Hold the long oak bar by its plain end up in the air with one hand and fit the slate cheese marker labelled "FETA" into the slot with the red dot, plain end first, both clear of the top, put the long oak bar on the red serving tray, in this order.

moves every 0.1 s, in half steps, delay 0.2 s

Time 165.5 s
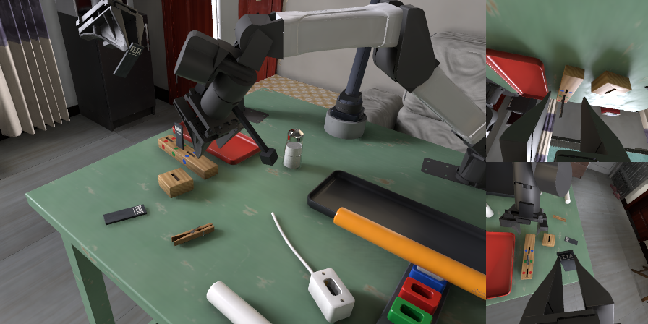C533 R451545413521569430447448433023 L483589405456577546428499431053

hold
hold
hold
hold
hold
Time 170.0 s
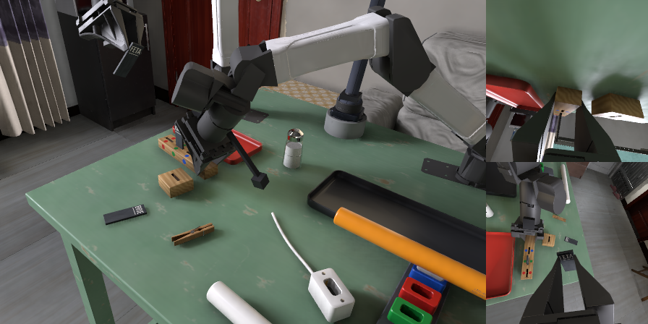C533 R451545413521568430447448433023 L481601406456576548425498434036

R508476501494514478500 L485364533500424504500
R506474504495526460500 L484340547501410510500
R503472508493540442500 L479324558505400518500
R497474512492552428500 L475328564506394524500
R491478515490560421500 L479380562505394516500
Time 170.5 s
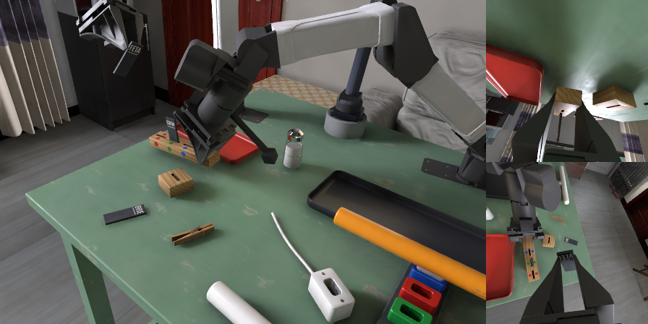C533 R450544413521568429443450435023 L482592409450579535445502417036

R483480513487564419500 L491440557504398506500
R479486514486564421500 L488474551504410504500
R479496514486562423500 L487490543504424504500
R483512513487554433500 L488520529502440502500
R489526513487546443500 L491552517500456498500
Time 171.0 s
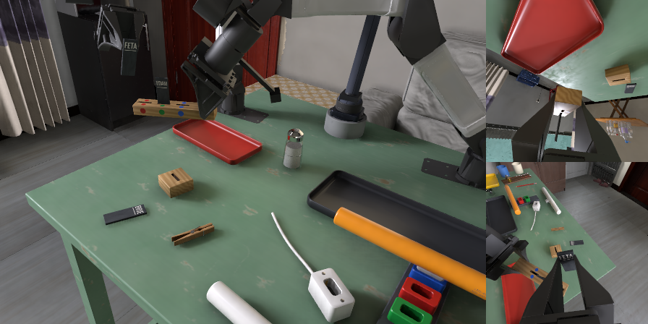C533 R449544416523558422412479458023 L480575423436577508490502401036

R493532509488534457500 L496560504
R495530506492522471500 L496548496
R494516502491514483500 L493512491500488502500
L485478491501492510500
L485466493
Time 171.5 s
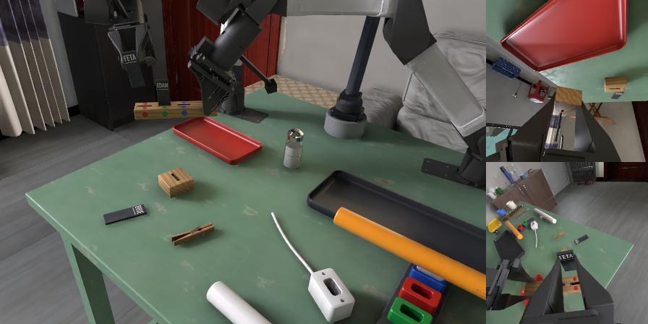C533 R448551419521550416402509481023 L481578428437578494513503401036

hold
hold
hold
hold
hold
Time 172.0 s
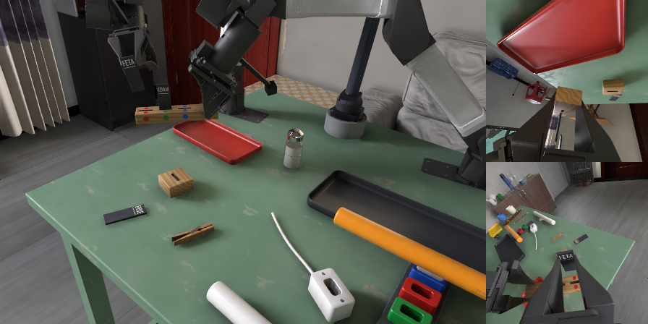C533 R448553419520548415402512484023 L481579427438578493514503401036

hold
hold
hold
hold
hold
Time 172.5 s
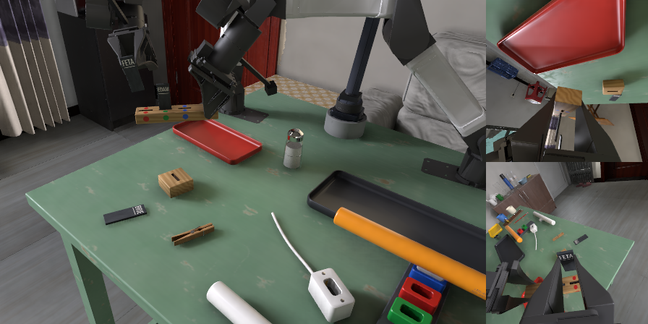C533 R447553419520548415402512484023 L481579427438578493514503401036

hold
hold
hold
hold
hold
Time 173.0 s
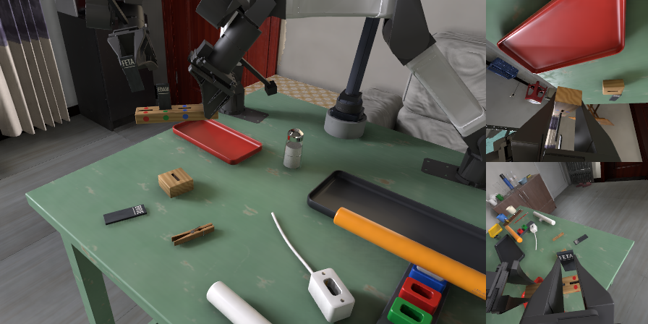C533 R447553419520548415402512484023 L481579427438578493514503401036

hold
hold
hold
hold
hold
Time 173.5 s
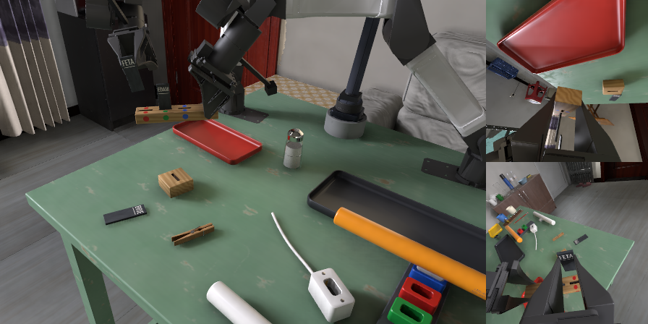C533 R447553419520548415402512484023 L481579427438578493514503401036

hold
hold
hold
hold
hold
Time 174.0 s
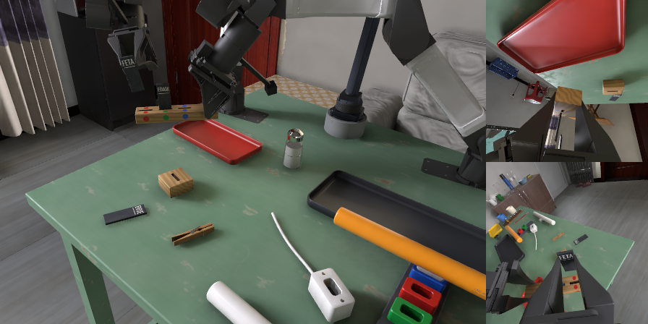C533 R447553419520548415402512484023 L481579427438578493514503401036

R503516508494500496500
R505540514491500493500
R508558521
R510566523489498493500
R510554519490498495500
